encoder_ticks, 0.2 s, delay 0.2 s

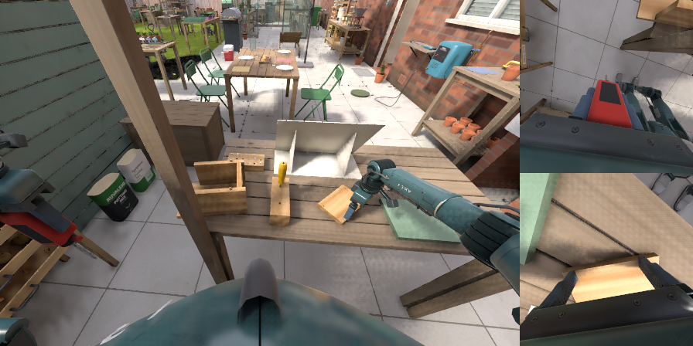R joints 53 39 -66 52 -111 72 -30, 541 -372 30, 2 1 -100, -65 76 0, 110. L joints 110 96 -97 128 -83 101 -147, 294 399 320, 0 -2 -100, 1 -100 2, 42. Torso joints 481. Base. Head 0 44. Camera 109 3 633, 72 0 -69, 0 -100 0
2652,2494,1300,2645,782,2864,1706,110,3298,3145,940,3502,1100,3196,371,42,481,0,0,2048,2048,2549

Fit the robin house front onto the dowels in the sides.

2646,2484,1277,2609,794,2842,1485,110,3300,3135,942,3499,1104,3200,378,32,480,0,0,2048,2048,2549
